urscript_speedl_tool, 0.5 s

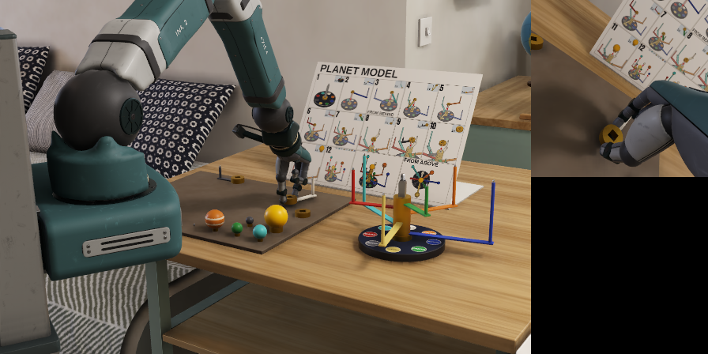R 38 520 1612, -12 99 9, 62 0 79, 16, tips 15 24 125, 16 66 126, 6 44 64. Base. Camera 1372, -1 29 96, 100 3 0

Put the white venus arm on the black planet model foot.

speedl(in_tool([-0.005, 0.000, 0.008, 0.00, 0.01, 0.01]), a=5)
rq_move(252)
set_thumb([0.000, 0.000, 0.000])
set_index([0.000, 0.000, 0.000])
set_middle([0.000, 0.000, 0.000])
set_base([0.000, 0.000, 0.000])
